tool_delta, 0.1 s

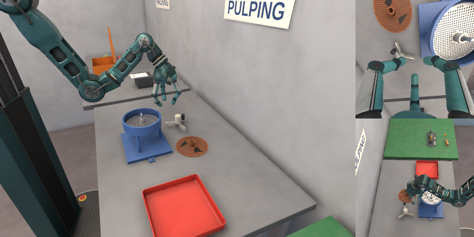R -59 386 780, -1 100 -1, -97 -1 26, 45, tips 0 -31 152, 27 15 152, -27 16 152. Camera 548, -1 52 85, 100 2 0

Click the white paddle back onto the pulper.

R459475521501499494501t500501500i500500500m500500500
